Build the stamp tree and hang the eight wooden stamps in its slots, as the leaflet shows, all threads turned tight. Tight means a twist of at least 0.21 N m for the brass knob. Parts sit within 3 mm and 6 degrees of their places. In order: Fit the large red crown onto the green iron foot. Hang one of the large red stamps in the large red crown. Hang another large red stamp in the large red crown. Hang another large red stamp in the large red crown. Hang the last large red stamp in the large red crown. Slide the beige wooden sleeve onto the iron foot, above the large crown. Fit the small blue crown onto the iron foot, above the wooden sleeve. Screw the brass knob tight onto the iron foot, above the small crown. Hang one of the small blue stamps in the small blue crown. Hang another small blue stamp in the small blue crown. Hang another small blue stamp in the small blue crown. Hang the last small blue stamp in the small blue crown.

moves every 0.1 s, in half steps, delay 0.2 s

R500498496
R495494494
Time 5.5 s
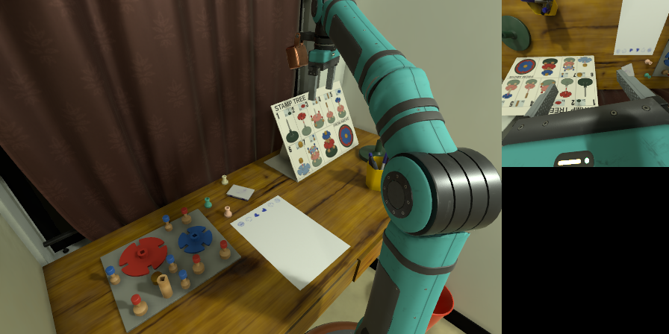C534 R551572449500600500438500421110

R489492489
R474496478502498504500
R453506464505498506500
R427520448507496507500
R408534436507496509500
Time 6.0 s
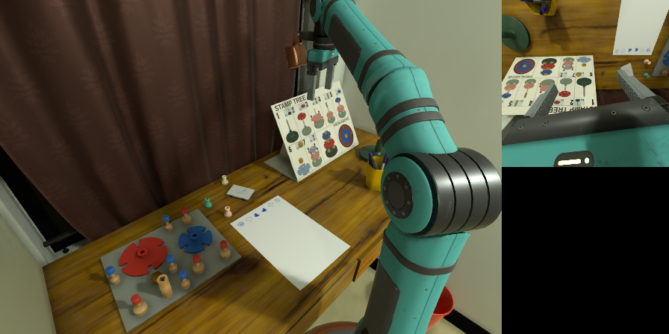C534 R549572448499600500439500421110

R395546429509496511500
R389552425509496511500
R387554424509496513500
R385556422509494513486
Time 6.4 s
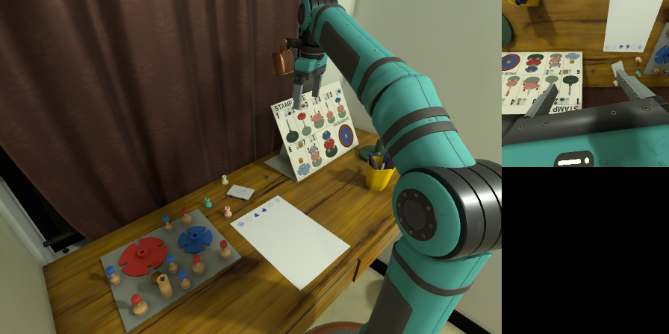C534 R537576440496600503440500420110

R385556422509494513500
R385556422507494513487
R385556422507496513500
R385556422507496513488
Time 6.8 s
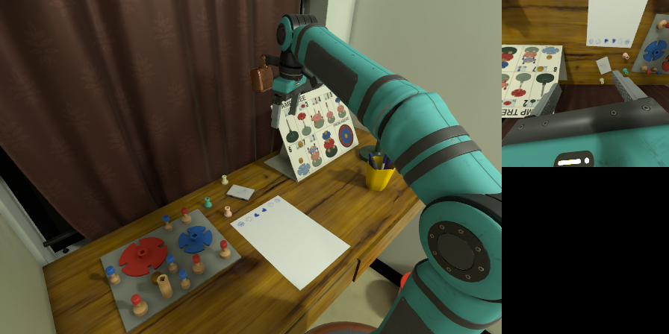C534 R519585429490599508442501418096

R385556422507496513500
R387556422507494513488
R387556424507494513500
R387556424507494513488
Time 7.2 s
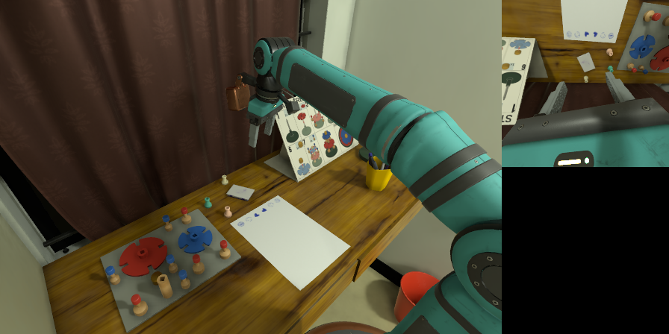C534 R501595417483598512444501417073

R385556424507496515500
R385558422507496515490
R385556422507494515500
R385556422507494513500
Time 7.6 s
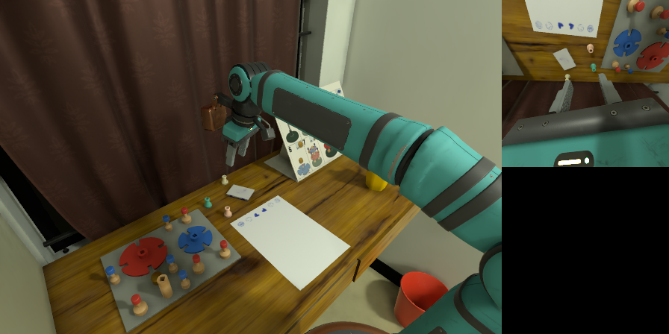C534 R480605404476596516447501415040

R385556424507494513500
R385558424507494513500
R385558424505494514500
R387558424505494514500
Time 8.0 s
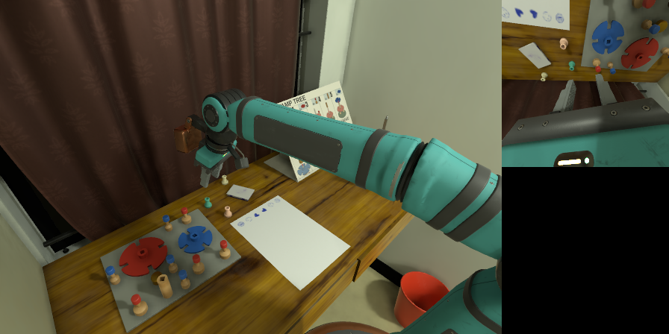C534 R464613394470594519449501414039

R387558424505494514500
R385558424507494513500
R385560426507494513500
R387562428505496514500
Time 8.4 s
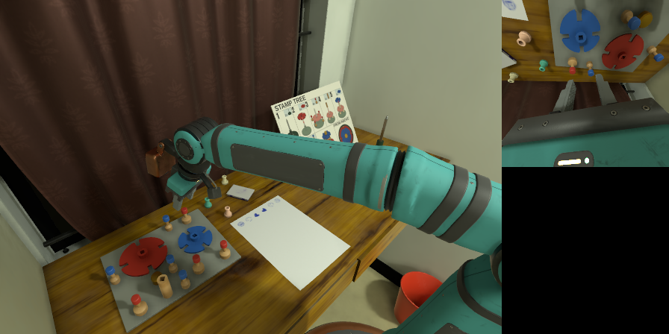C534 R444624381463590521452500412039

R394568433505496514500
R402572440503496512500
R424566454503496510500
R449556472
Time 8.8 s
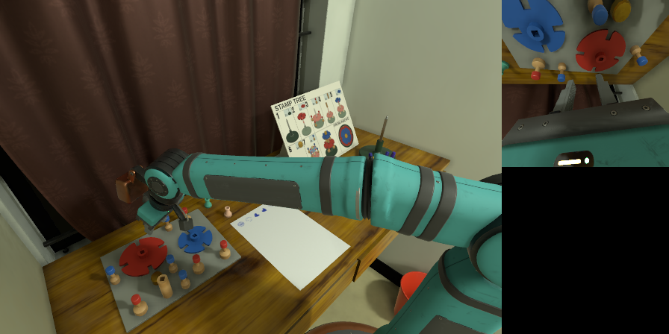C534 R427634370456587524454501411039

R473536486
hold
hold
hold
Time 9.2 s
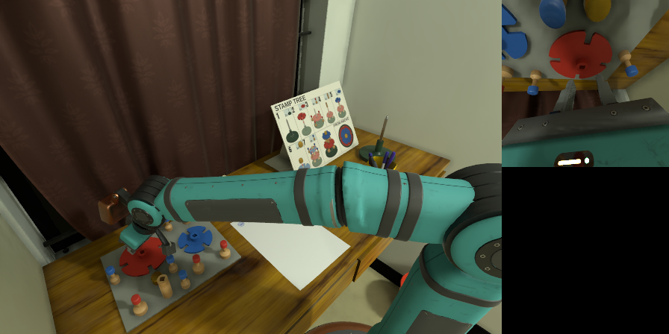C534 R419642366453585524455500411039

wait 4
R504496500
hold
hold
hold
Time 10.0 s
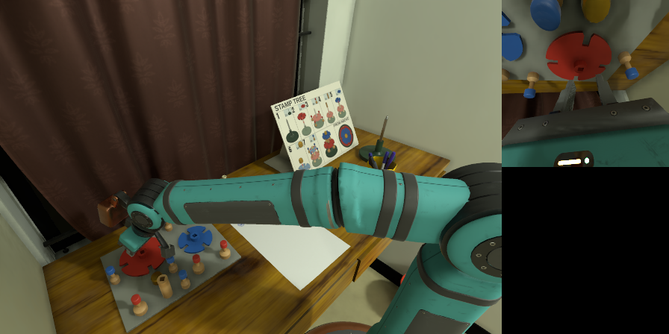C534 R418643366453585524455500411039

R502498500
R502504502
R502512504
R501522508
R501530508
R499532508
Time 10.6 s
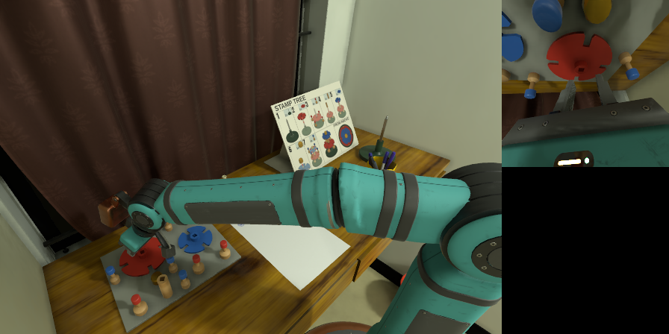C534 R418644366453585524455500411039

R499532506
R498526504
R498520502
R500512500
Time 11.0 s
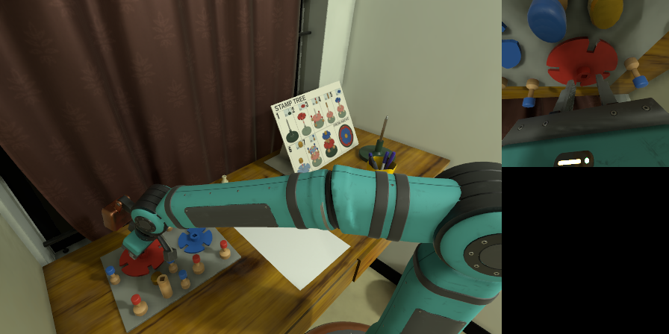C534 R418649367453585524455500411039

hold
hold
hold
R502498500502500500461
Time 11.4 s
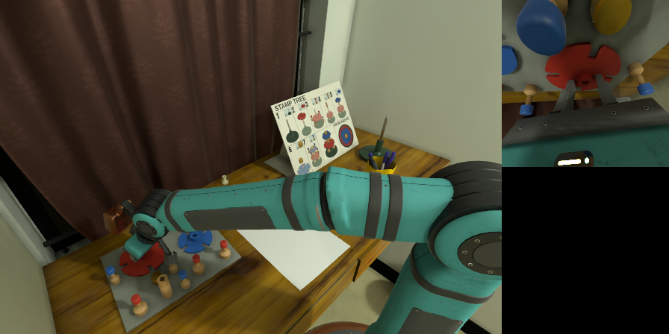C534 R417652368453585524455500411039

hold
hold
hold
hold
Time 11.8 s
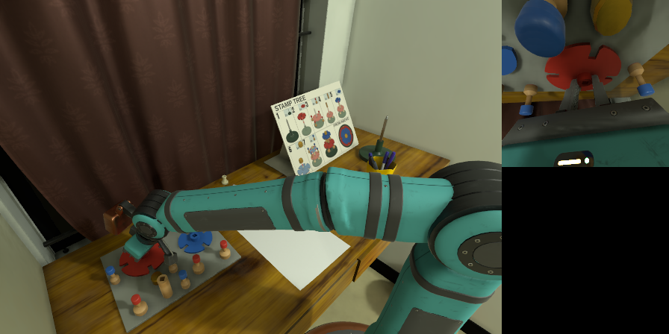C534 R417652368453585524455500411025

hold
R502484500
R504470500
R517444507500504500500
R535426513500508500500
R563412527500516502500
R586406537500522502500
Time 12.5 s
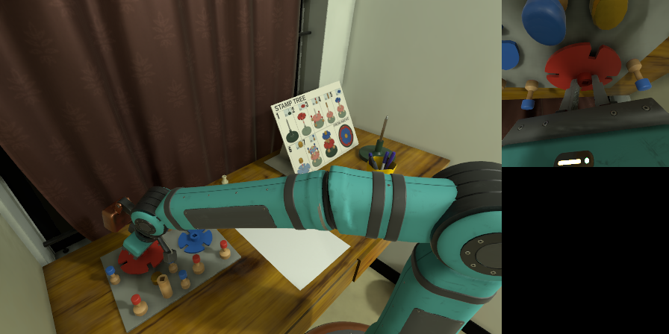C534 R418647368454585525454501411025

R603412547500526502500
R613420556500528500500
R618432562500528500500
R622440566502528498500
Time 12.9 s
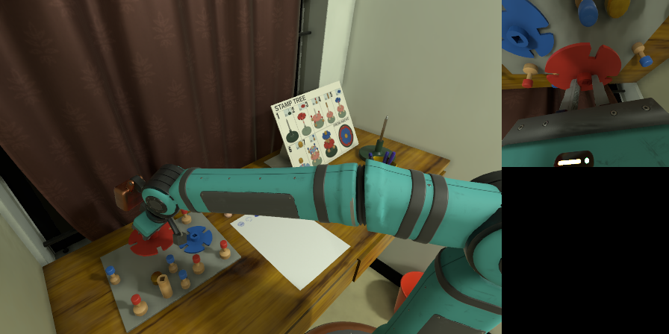C534 R429635373455585529446500416025

R625448569502528498500
R625454573502528500500
R625460577500528500500
R625464579500528500500
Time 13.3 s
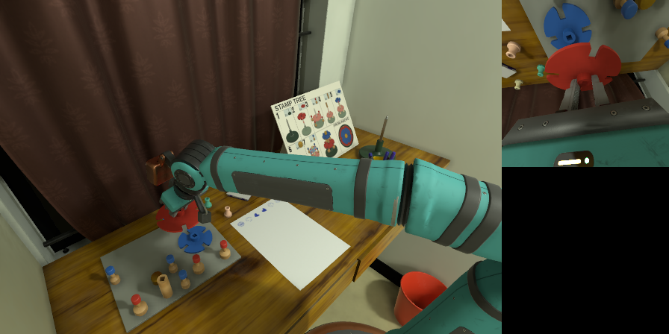C534 R447625383460585535434500425025

R626468581502526498500
R624470584502526498500
R624474586502526498500
R624476586502524500500
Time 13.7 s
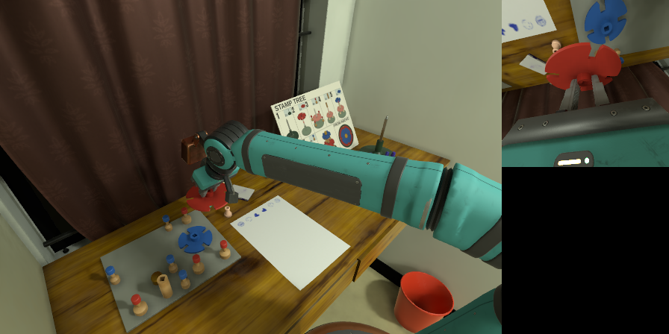C534 R467619395465585540424499435025

R624478586502524500500
R624480588502524500500
R622480588500524498500
R622480590500524498500
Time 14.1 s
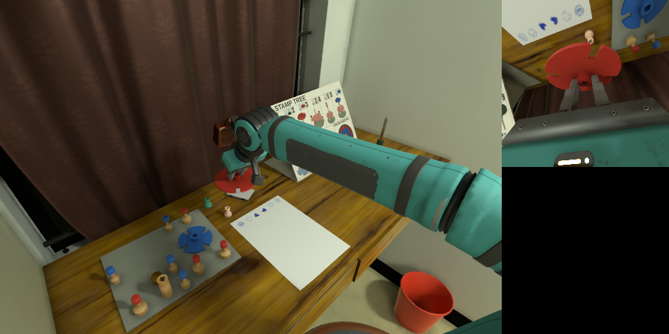C534 R488615410471584545415499447025

R622482590500524498500
R622482592502524498500
R622484592502524498500
R622484592502524498500
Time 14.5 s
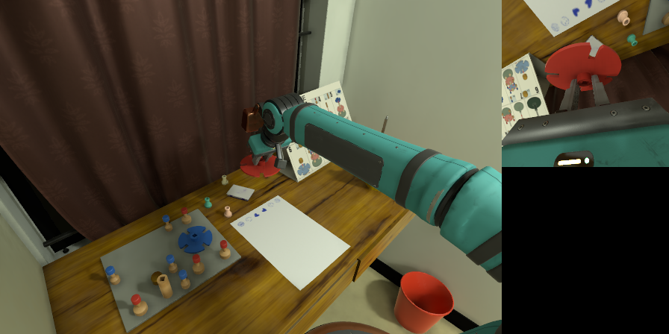C534 R505613422477585548410500457025

R622484592502524500500
R620484592500524500500
R620484592500522500500
R621484594500522498500
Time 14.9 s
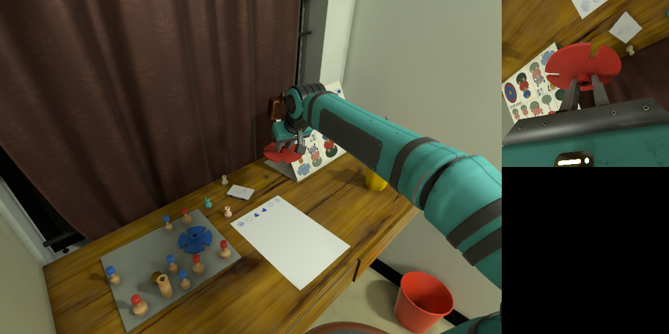C534 R524610436483585550405500468025

R621486594502522498500
R621486594502522498500
R621486594502522498500
R620486592500522498500
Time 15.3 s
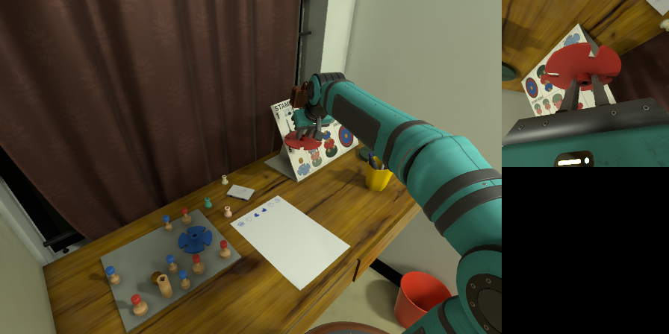C534 R542608450489585552402500480025

R620486592500522498500
R621486594500522500500
R621488594502522500500
R621488594502522500500
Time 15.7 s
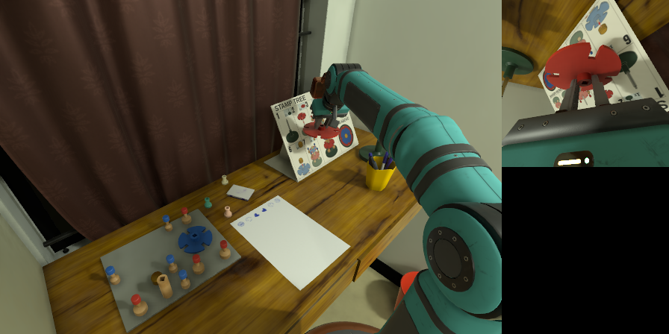C534 R561606465495585553400500491025

R620488592502522498500
R622486590500520498500
R622488588500520498500
R622488586500520500500
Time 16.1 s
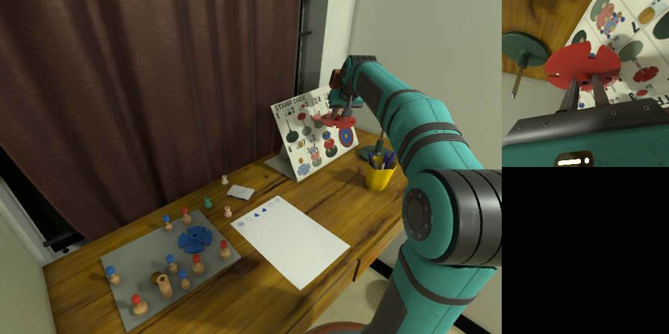C534 R579604479501585553400500503025

R619490576500518500500
R612490562502516500500
R592492540502512498500
R566494520502508498500
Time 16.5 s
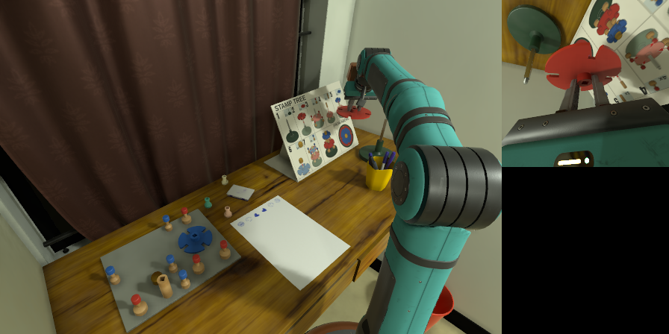C534 R598603493507585552401500513025

R539496507
hold
hold
hold
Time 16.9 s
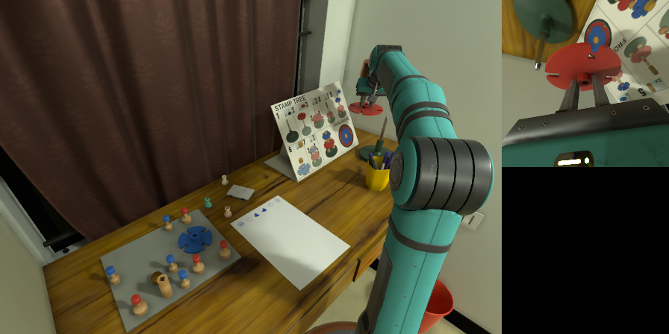C534 R610602498510585552402500519025

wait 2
R502496496
R501496494
hold
R499496494
hold
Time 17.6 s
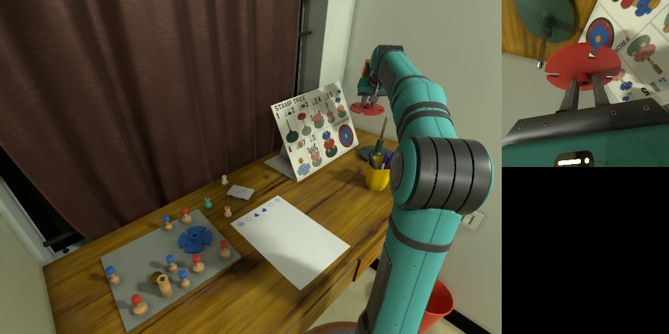C534 R611602498510585552402500519025

R500496496
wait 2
R509496491
R521496486
R542500476500502500500
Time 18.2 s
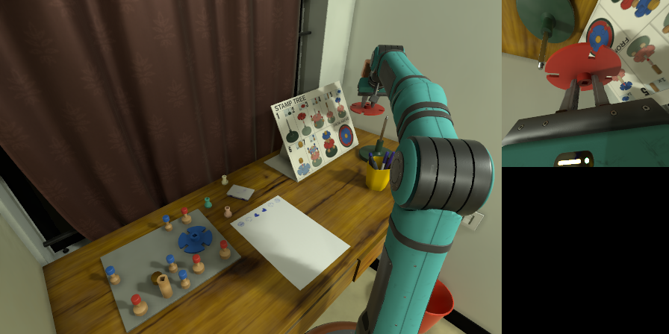C534 R612602498510585552402501519025

R561504469500504500500
R575506461500506500500
R581506459
R567506466500504500500
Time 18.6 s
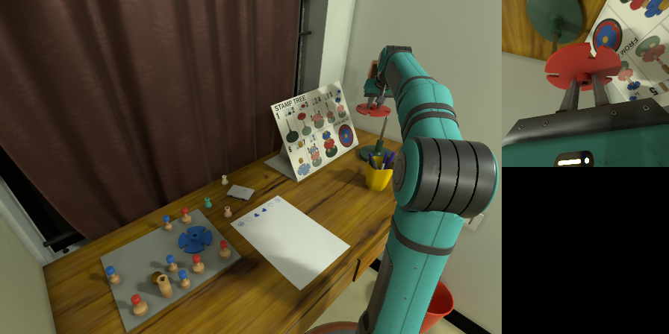C534 R620603494511585552402500520025

R548508474
R527506484
R513502491
hold
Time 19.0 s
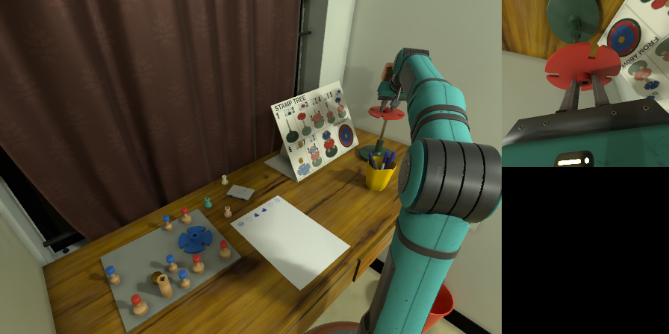C534 R628605490512585552402500522025

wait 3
R500498496
R500500498
R500504498
R500508498
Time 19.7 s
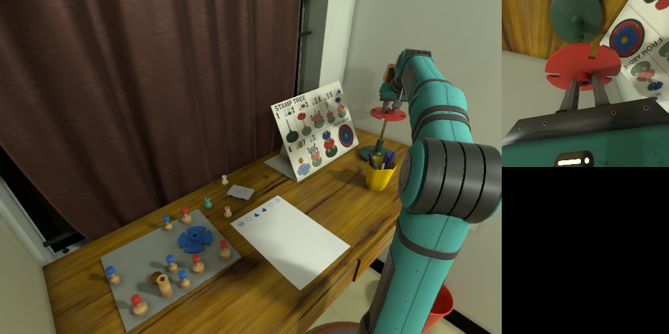C534 R629605489512585551402500522025

R502510496
R502512496
R502512496
R500512498
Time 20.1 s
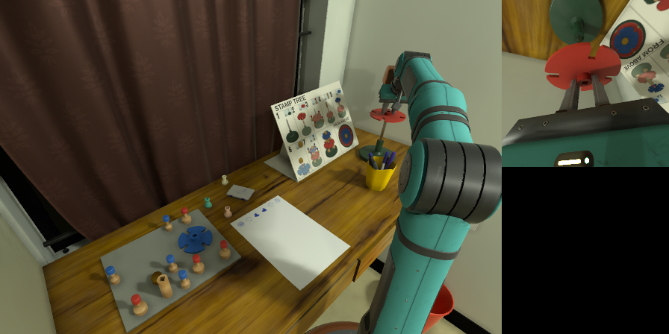C534 R629607489512585551402500522025

R500512498
R500512496
R500512496
R500512496
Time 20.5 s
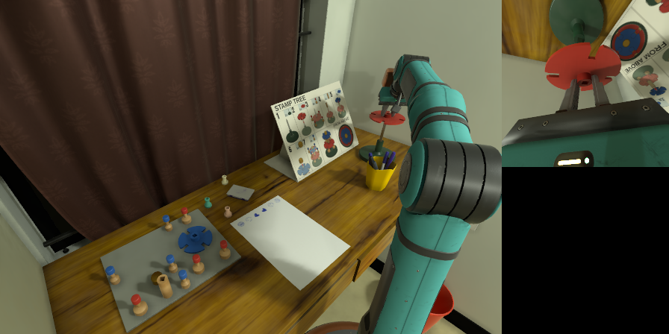C534 R629609489512585551402500522025

R500508498
hold
hold
hold
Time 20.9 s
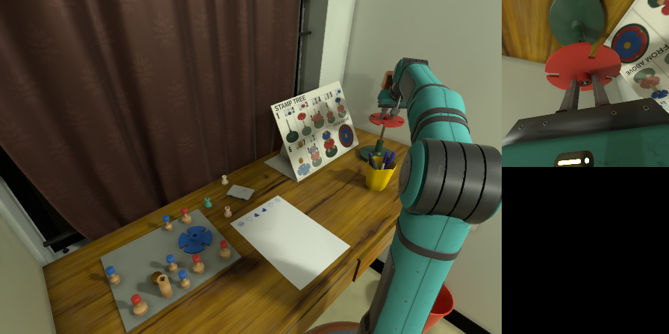C534 R629611490512585552402500522025

R502498496
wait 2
R500506496500500500508
R500518496
R500534498
R500544498
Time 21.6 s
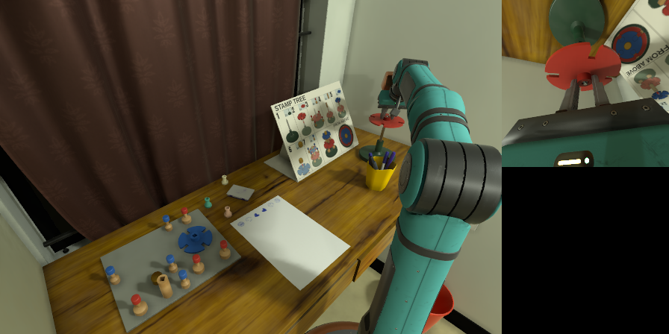C534 R629612489512585551402500522025

R500550498
R500552496
R500552496
R500552496
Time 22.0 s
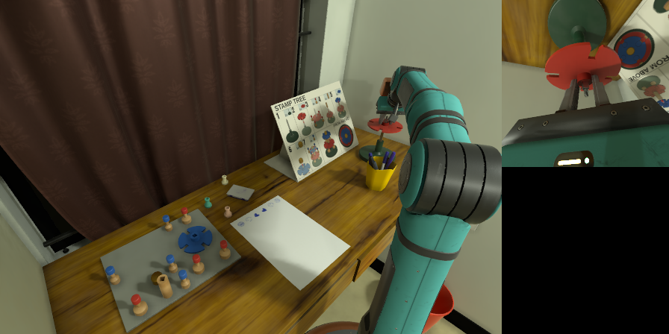C534 R629618490512585551402500522025

R500552496500498500500
R500552496500496500500
R500542496500492500500
R500532496500488502500
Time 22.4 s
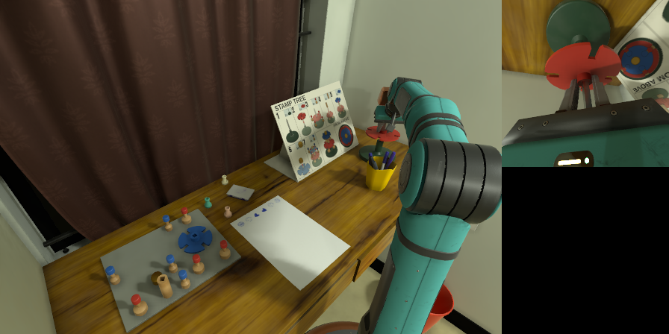C534 R629627489512585551402500522025

R500518496500480502500
R500506496500474500500
R500500496500472500500
R500498496500476500508
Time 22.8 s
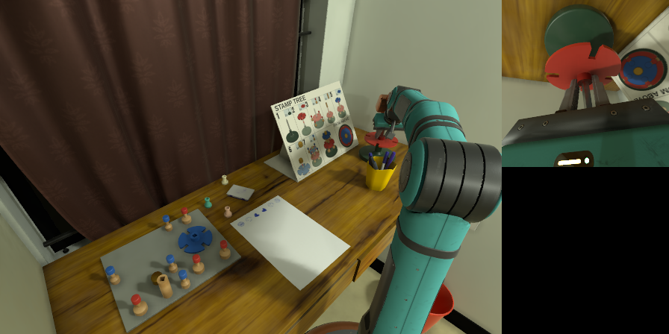C534 R629634489508585552401500514025

R500498498498484500500
hold
R500498498500496500500
hold
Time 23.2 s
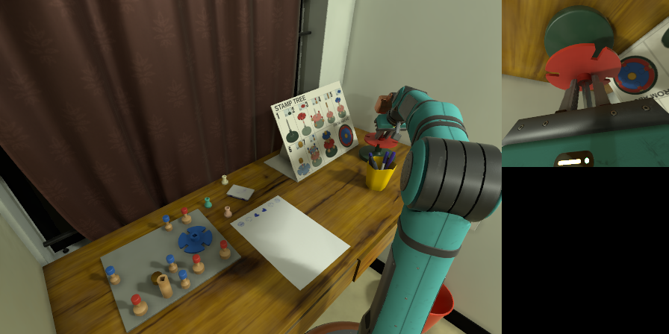C534 R629634489502585553400500503025

hold
hold
hold
hold
R502498498500512500500
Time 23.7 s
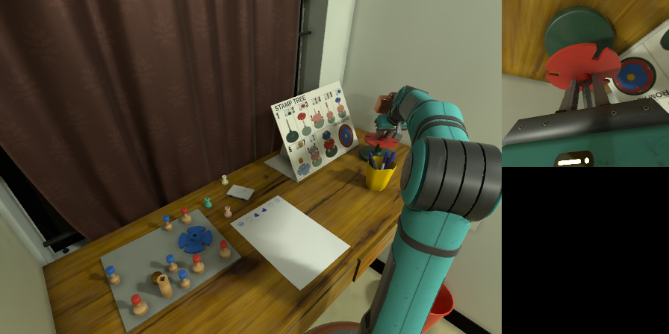C534 R629634489501585553400500502025

R502498498500524500500
R502496498500524500500
hold
hold
hold
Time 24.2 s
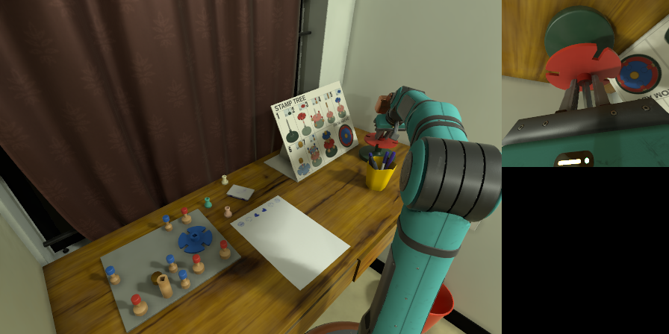C534 R629634489505585552401500510025

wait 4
R500498498
hold
hold
R500498498500500500514
hold
hold
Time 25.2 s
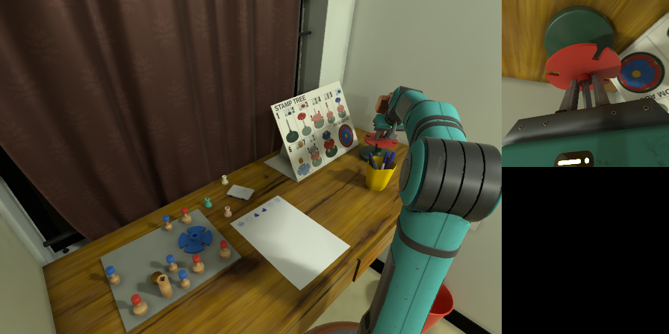C534 R629634490507585552401500513025

hold
R499490494
R499480488
R492466475
R478456460500496500500
